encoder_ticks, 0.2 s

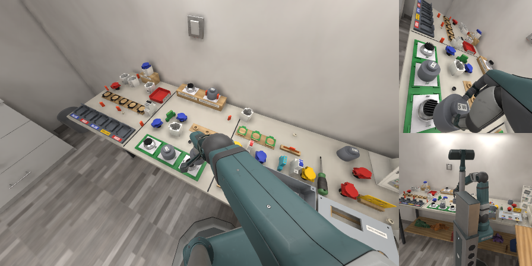R joints -94 2 119 22 -1, 9 484 155, 1 0 -100, -8 100 0, 18, tips 15 23 124, 15 68 126, 7 44 63. Torso joints 492. Base. Head 76 55. Camera -43 243 633, 14 56 -82, 97 -24 0
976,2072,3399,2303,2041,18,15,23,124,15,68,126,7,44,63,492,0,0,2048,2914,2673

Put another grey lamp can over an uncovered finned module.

934,2103,3406,2262,2048,3,16,38,121,17,55,122,7,44,63,492,0,0,2048,2913,2673
